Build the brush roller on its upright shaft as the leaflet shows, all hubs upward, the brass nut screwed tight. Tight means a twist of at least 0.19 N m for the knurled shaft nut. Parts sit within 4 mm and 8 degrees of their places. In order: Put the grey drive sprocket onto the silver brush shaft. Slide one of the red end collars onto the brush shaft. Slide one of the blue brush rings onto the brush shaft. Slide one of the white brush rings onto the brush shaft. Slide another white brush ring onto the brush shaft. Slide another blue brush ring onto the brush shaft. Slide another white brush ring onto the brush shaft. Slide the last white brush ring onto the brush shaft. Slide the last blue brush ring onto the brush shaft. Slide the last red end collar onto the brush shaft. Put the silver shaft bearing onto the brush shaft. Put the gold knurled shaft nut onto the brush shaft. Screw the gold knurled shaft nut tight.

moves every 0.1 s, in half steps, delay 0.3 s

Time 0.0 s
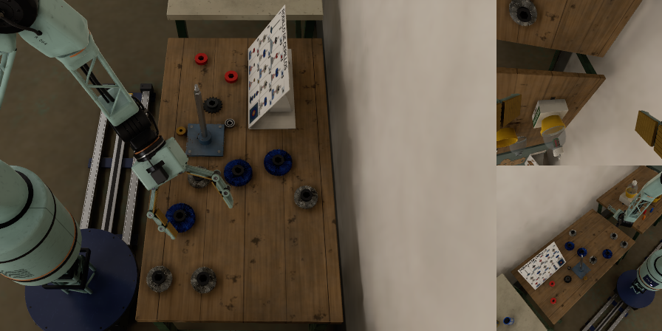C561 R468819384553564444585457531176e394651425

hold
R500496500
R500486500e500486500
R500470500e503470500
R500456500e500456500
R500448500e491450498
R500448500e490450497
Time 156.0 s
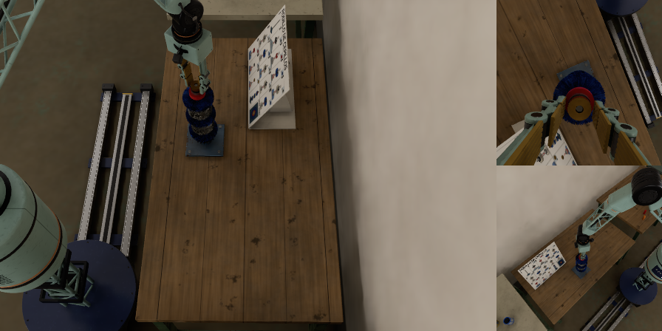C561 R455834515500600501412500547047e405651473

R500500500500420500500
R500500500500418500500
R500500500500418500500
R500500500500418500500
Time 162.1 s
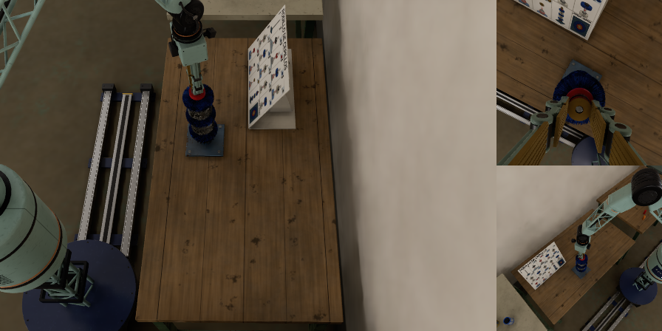C561 R454834515499600499527500404036e405651473

R504500501500584500500
R504500501500586500500
R503500500501586498500
R502500501500584497500
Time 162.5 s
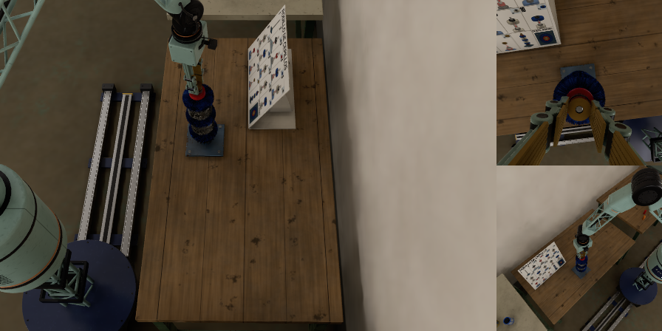C561 R454834515499600500465500406036e405651473

R502500501498582499500
R502500501500582500500
R503500500502582501500
R503500500502582501500
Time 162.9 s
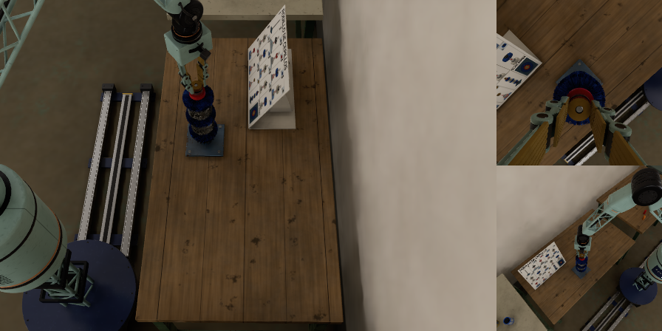C561 R454834515500600500417500445036e405651473

R503500500500582500500
R502500501498580499500
R502500501500578500500
R502500501500570500500
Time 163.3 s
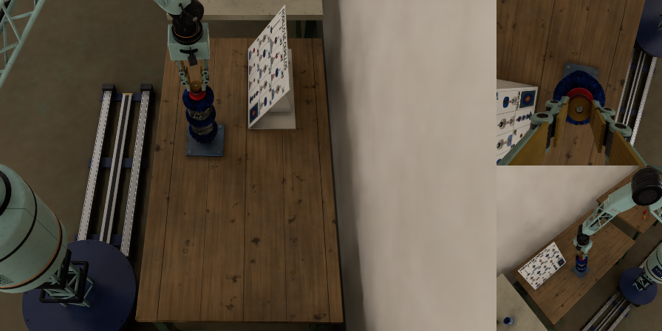C561 R455834515499600501400499502036e406651473

R502500501501556498500
R502500501500534500500
hold
hold
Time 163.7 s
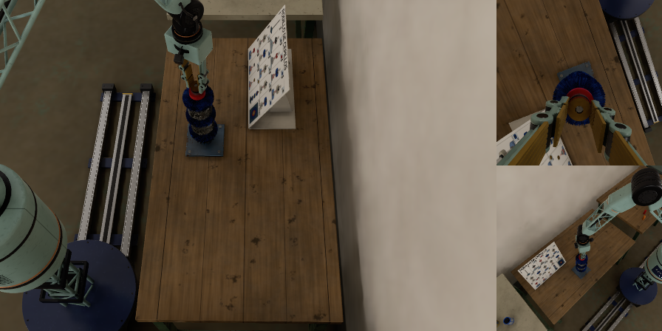C561 R455834515500600500415500553036e406651473

hold
R500500500500500500500
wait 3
R500500500500500500511
hold
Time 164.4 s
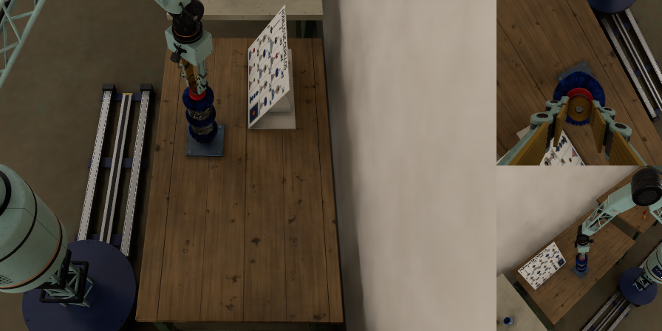C561 R455834515499600500421500562036e406651473

hold
hold
R500500500500488500500
R500500500501458498500
R500500500501434498500
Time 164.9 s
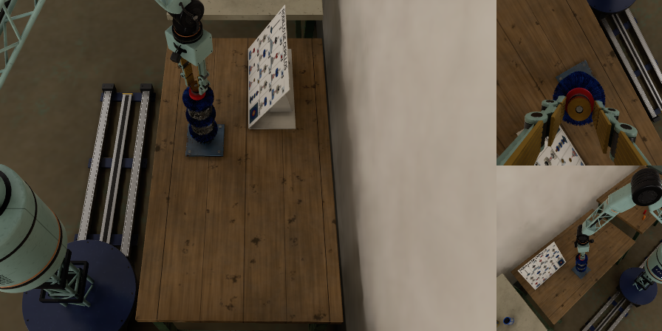C561 R455834515499600500421500562048e406651473

R500500500500422500500
R502500501500418500500
R502500501500418500500
R500500500500418500500
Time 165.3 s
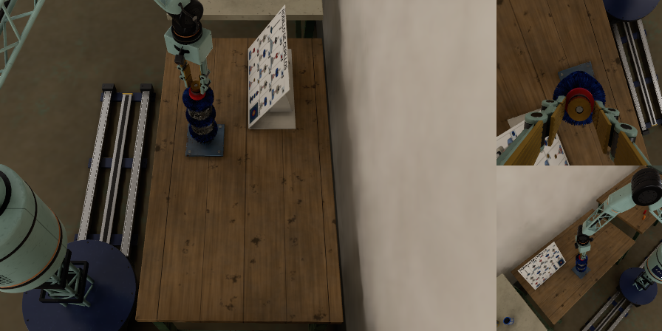C561 R455834515500600500408500539048e405651473

R500500500500416500500
R500500500500416500500
R500500500500416500500
R500500500500416500500
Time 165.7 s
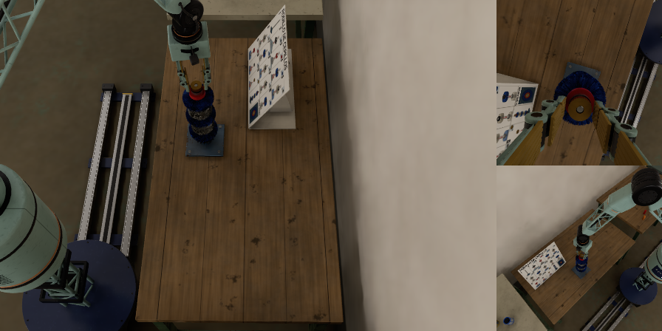C561 R455834515500600500402500479048e405651473

R500500500500416500500
R500500500500416500500
R500500500500416500500
R500500500500416500500
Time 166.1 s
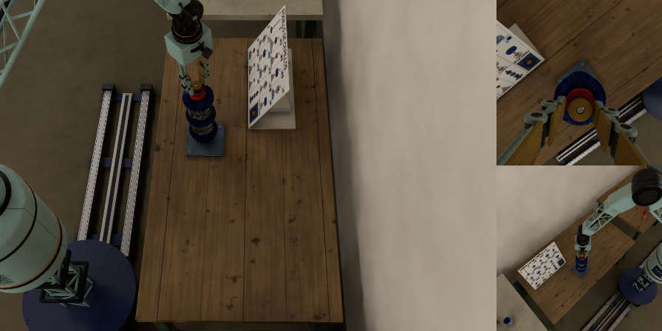C561 R455834515500600500433500425048e405651473

R500500500500416500500
R500500500500416500500
R500500500500416500500
R500500500500416500500
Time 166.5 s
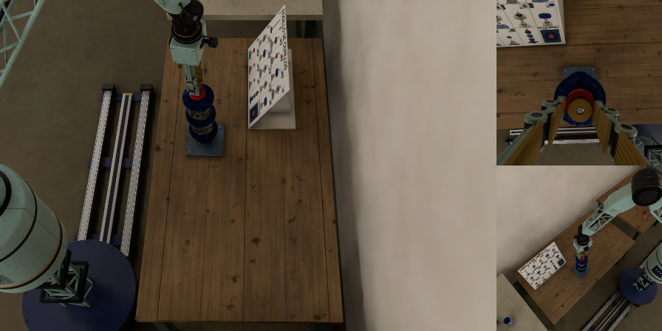C561 R455834515500600500490500401048e405651473

R500500500500416500500
R500500500500416500500
R500500500500418500500
R500500500498418499500
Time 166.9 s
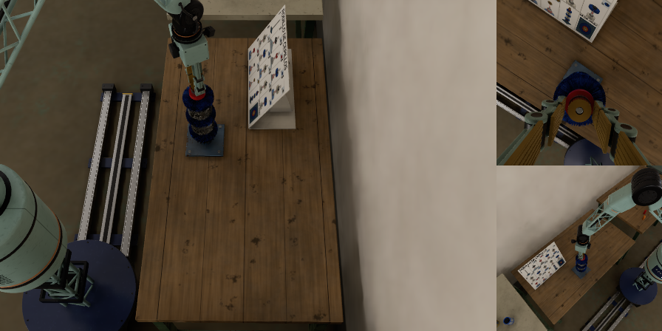C561 R455834515500600500550500413048e405651473

R500500500498416499500
R500500500500416500500
R501500498500416500500
R501500498500416500500
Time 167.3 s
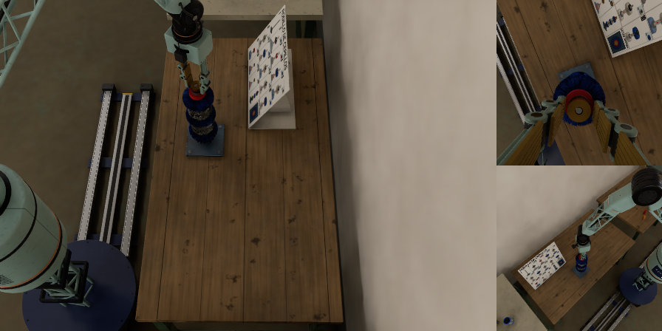C561 R455834515500600500591500459048e405651473

R500500500500416500500
R500500500500418500500
R500500500500420500500
R500500500500420500500
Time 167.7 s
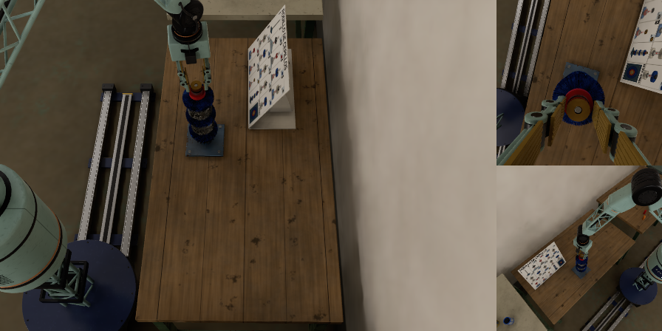C561 R455834515500600500598500520048e405651473

R500500500500420500500
R500500500500428500500
R500500500500438500500
R500500500500458500500
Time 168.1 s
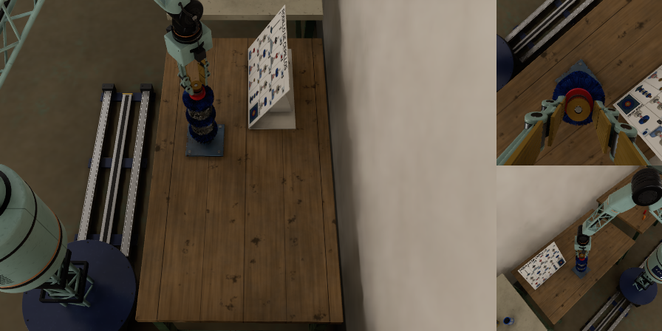C561 R455834515500600500569500572048e405651473

R500500500500482500500
hold
hold
R500500500500502500481
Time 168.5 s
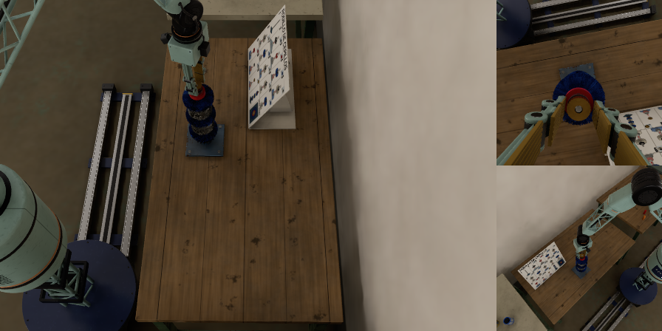C561 R455834515500600500530500595048e405651473

hold
R500500500500500500500
hold
hold
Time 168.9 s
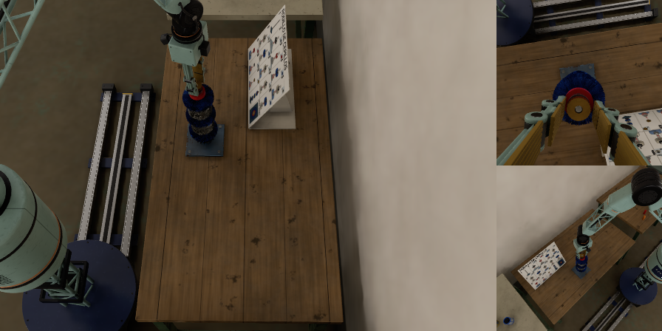C561 R455834515500600500529500596048e405651473

hold
R502500501500508500500
R502500501500538500500
R502500501501568498500
